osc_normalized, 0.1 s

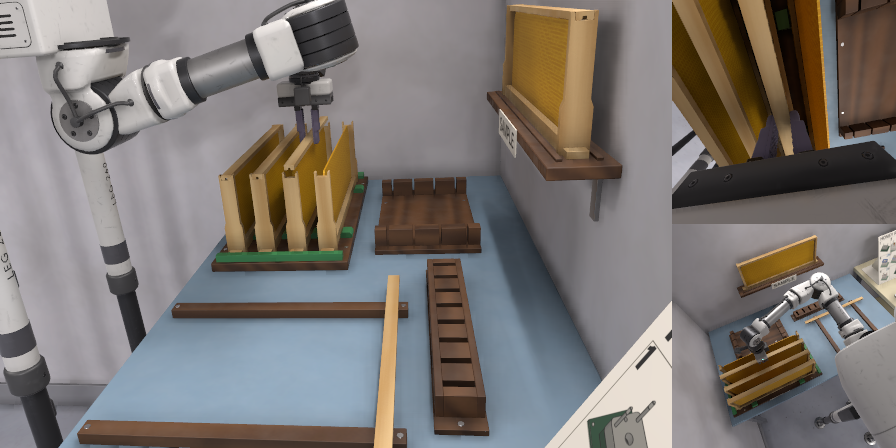R 494 370 189, 0 0 -100, 100 0 0, 18. Base. Camera 714 -818 458, -14 92 -36, 99 12 -7

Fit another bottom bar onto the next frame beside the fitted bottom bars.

[0.001, 0.002, -0.022, 0.000, 0.000, 0.000, 1.00, 0.000, 0.000, 0.000]
